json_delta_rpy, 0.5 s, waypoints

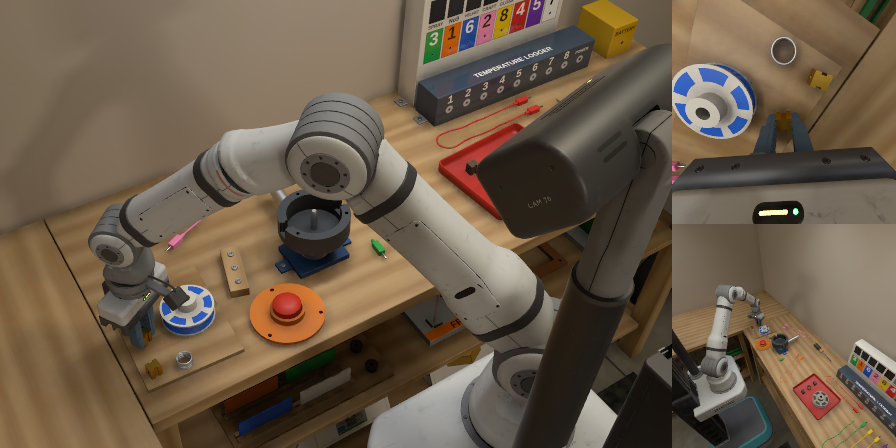R 481 406 877, 1 1 -100, -53 85 0, 18. Base. Camera -334 593 1920, 59 -39 -71, -53 -84 2

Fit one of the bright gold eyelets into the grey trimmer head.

{"arm": {"position": {"x": 0.4, "y": -4.8, "z": 39.8}, "rotation": {"roll": 0.0, "pitch": 0.0, "yaw": -0.5}, "grip": 0.00}, "base": {"forward": 0.1, "left": -0.1, "turn_left": 0.0}}
